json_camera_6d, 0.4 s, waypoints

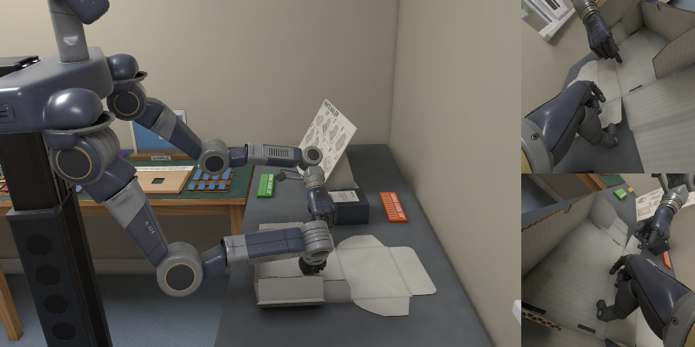R 122 284 1183, 7 90 43, 1 -43 90, 39, tips 17 10 115, 15 86 118, 6 43 74, -10 40 66, -21 39 60. L 174 184 1363, 7 95 29, -17 -27 95, 31, tips 16 -15 107, 16 -78 108, 6 -43 74, -10 -40 66, -22 -39 60. Base. Camera 749, -5 -92 -40
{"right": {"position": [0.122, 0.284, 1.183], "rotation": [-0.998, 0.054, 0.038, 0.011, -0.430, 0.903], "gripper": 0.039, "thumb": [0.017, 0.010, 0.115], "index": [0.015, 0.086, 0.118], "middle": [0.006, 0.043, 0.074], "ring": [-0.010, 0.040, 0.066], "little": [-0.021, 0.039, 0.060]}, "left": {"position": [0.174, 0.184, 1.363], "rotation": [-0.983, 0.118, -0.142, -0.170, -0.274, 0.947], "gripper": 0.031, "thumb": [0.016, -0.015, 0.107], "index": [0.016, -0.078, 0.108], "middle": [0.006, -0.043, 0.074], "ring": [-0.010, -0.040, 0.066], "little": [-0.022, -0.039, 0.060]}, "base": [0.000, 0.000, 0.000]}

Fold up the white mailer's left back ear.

{"right": {"position": [0.118, 0.306, 1.189], "rotation": [-0.999, 0.045, 0.017, -0.003, -0.417, 0.909], "gripper": 0.024, "thumb": [0.012, 0.010, 0.116], "index": [0.018, 0.079, 0.119], "middle": [0.006, 0.043, 0.074], "ring": [-0.010, 0.041, 0.066], "little": [-0.021, 0.039, 0.059]}, "left": {"position": [0.173, 0.172, 1.329], "rotation": [-0.983, 0.116, -0.143, -0.179, -0.417, 0.891], "gripper": 0.027, "thumb": [0.016, -0.019, 0.106], "index": [0.016, -0.078, 0.108], "middle": [0.006, -0.043, 0.074], "ring": [-0.010, -0.040, 0.066], "little": [-0.021, -0.039, 0.059]}, "base": [0.000, 0.000, 0.000]}
